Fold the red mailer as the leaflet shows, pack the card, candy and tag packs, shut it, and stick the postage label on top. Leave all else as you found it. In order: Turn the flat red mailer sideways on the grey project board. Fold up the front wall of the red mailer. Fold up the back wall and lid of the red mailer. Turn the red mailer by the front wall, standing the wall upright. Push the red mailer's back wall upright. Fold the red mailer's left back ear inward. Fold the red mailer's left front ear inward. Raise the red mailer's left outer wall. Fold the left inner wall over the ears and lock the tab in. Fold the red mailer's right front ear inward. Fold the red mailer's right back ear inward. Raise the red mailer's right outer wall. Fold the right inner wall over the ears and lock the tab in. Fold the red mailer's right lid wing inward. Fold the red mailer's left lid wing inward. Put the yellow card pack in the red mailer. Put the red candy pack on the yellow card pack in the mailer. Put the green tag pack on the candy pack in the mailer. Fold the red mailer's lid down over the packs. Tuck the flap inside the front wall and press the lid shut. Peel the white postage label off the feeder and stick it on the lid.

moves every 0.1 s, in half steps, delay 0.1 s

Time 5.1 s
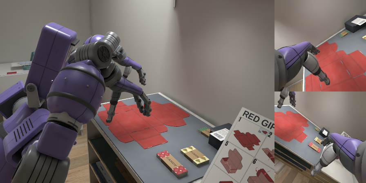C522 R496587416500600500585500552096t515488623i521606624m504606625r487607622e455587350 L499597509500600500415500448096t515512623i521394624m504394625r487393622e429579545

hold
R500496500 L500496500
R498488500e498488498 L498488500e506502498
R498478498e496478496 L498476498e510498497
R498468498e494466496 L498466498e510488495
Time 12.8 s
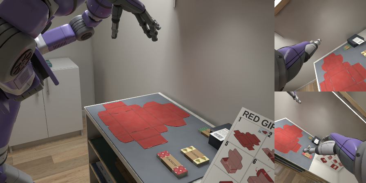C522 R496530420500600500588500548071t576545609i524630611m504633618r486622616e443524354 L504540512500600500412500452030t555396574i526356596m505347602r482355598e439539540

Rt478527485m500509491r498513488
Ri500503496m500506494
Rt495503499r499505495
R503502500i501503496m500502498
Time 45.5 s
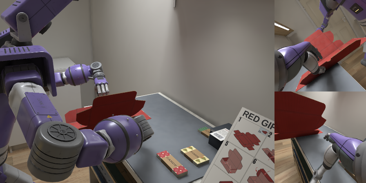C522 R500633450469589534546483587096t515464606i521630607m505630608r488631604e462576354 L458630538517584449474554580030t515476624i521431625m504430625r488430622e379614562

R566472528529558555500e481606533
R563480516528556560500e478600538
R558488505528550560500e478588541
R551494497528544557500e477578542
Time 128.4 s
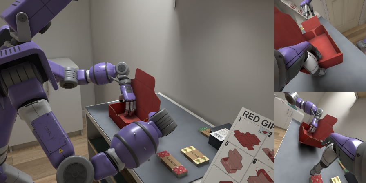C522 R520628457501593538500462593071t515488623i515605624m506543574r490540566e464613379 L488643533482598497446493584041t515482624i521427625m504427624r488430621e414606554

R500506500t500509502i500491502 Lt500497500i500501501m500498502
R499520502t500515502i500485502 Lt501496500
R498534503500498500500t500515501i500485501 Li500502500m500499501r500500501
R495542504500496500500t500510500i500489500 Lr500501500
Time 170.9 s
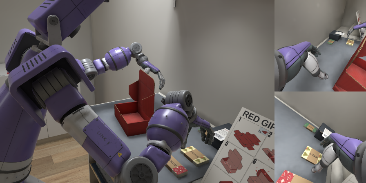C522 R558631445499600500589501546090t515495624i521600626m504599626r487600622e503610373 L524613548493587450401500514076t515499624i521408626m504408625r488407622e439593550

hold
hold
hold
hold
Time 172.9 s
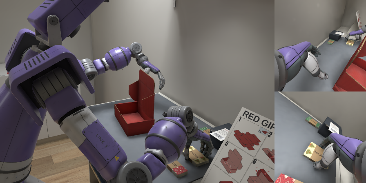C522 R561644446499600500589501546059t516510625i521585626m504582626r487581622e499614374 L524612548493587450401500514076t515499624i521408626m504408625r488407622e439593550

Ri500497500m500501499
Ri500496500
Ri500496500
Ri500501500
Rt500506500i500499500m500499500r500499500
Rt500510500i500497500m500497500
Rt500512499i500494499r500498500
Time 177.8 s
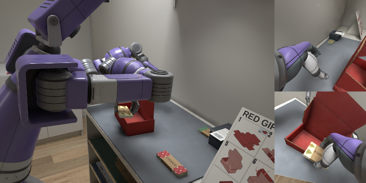C522 R492625504488599495594513533055t516511624i521581625m504581625r487581622e518570438 L524613548493587450401500514076t515499624i521408626m504408625r488407622e439594550

R538554540508500481500
R529568521505500489500
R519570508
R509554501
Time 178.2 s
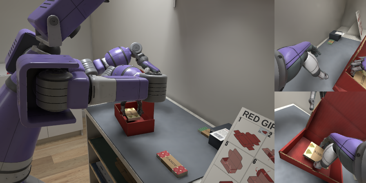C522 R499637511500600500594500533055t516511624i521581625m504581625r487581622e516577440 L524612548493587450401500514076t515499624i521408626m504408625r488407622e439594550

R502534497
R501516498
R501506498
hold
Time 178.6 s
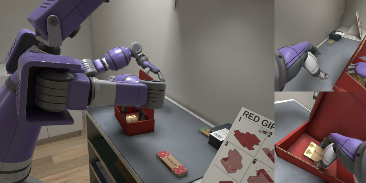C522 R500643511500600500594500533055t516511624i521581625m504581625r487581622e515580440 L524612548493587450401500514076t515499624i521408626m504408625r488407622e439594550

hold
Rt499506500i500496500m500498500
Rt499500500i500499500m500499500r500499500
Rt500499500i500501500m500501500r500501500
Rt500499500i500502500m500502500r500502500
Rt500499500i500503500m500503500r500503500
Rt500498500i500503500m500503500r500504500
Rt500496500i500504500m500504500r500504500
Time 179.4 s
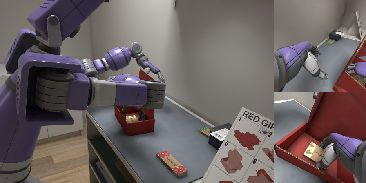C522 R500643511500600500594500533061t515508624i521584625m504584625r487585622e515580440 L524612548493587450401500514076t515499624i521408626m504408625r488407622e439594550

Rt500497500
Ri500501500
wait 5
R502500501
hold
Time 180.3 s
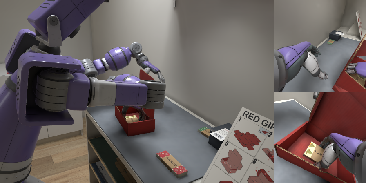C522 R500643511500600500594500533067t515505625i521587625m504587625r487587622e515580440 L524612548493587450401500514076t515499624i521408626m504408625r488407622e439594550

hold
hold
R496464499
R490428497
R486412495i500501500r500501500
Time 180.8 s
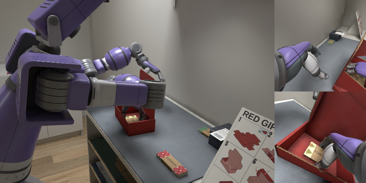C522 R499639511500600500594500533067t515505625i521587625m504587625r487587622e516576440 L524613548493587450401500514076t515499624i521408626m504408625r488407622e439594550

R484420488498500503500t500501500e508454499
R471444469494500515500
R460470446490500525500
R467488427490500525500e521492454
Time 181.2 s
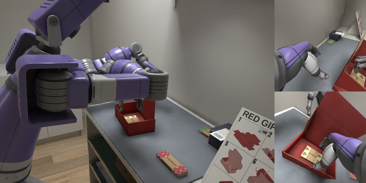C522 R495625508496600499594505533067t515506624i521588625m504587625r487588622e518571439 L524612548493587450401500514076t515499624i521408626m504408625r488407622e439594550

R482494416492500521500e527478438
R505498407495500514500e531478419
R523502403
R534500404
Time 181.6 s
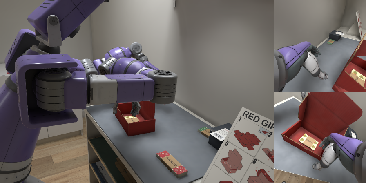C522 R491623490481598493592520533067t515506624i521588625m504587625r487588622e523568426 L524613548493586450401500514076t515499624i521408626m504408625r488407622e439594550

R539502405
R548506406500498497500
R556510412501496496500e495492373
R564514418502494494500e482496374
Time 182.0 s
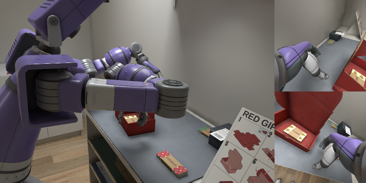C522 R501624468482598494592519533067t515506624i521588625m504587625r487588622e526567395 L524612548493587450401500514076t515499624i521408626m504408625r488407622e439594550

R570514423503494492500e471506373
R573518427503494492500e462508379
R574516428504492491500
R574516428504490488500
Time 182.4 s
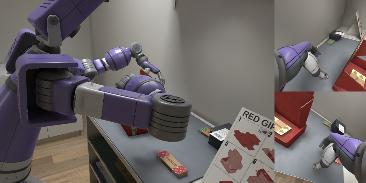C522 R514626454486599495592514538067t515506624i521588625m504587625r487588622e521568375 L524613548493587450401500514076t515499624i521408626m504408625r488407622e439594550

R571518428505490486500
R574518428506488485500
R568516433505490486500
R544510456504494491500
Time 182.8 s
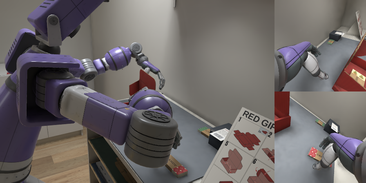C522 R529630439496600498589505545067t515506624i521588625m504587625r487588622e508568353 L524612548493587450401500514076t515499624i521408626m504408625r488407622e439593550

hold
hold
hold
hold
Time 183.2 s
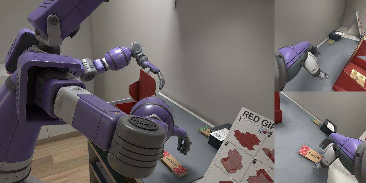C522 R535631433500600500588500548067t515506624i521588625m504587625r487588622e503567348 L524613548493587450401500514076t515499624i521408626m504408625r488407622e439593550

hold
R502518501500502500500t500495500i500505500m500506500r500505500
R503532502
R502526501
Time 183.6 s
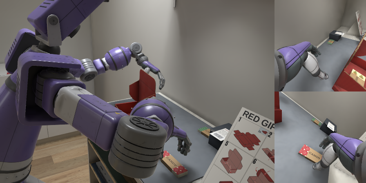C522 R535634433500600500588500547072t515503625i521591626m504590625r487591622e503568348 L524612548493587450401500514076t515499624i521408626m504408625r488407622e439593550

R500508500500502500500
hold
R500500500
R500502500t500502500i500498500m500497500r500498500
R502510501t500505500i500495500m500495500r500496500
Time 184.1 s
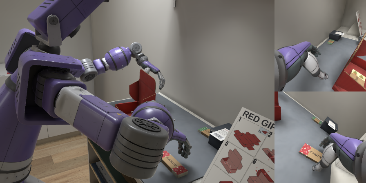C522 R535636433500600500589500546077t515501625i521592626m504593625r487593622e504569349 L524612548493587450401500514076t515499624i521408626m504408625r488407622e439593550

R503520502m500495500
R503526502t500504500i500495500m500495500r500496500
R504526501t500504500i500495500m500495500r500496500
R504524501t500504500i500495500m500495500r500496500
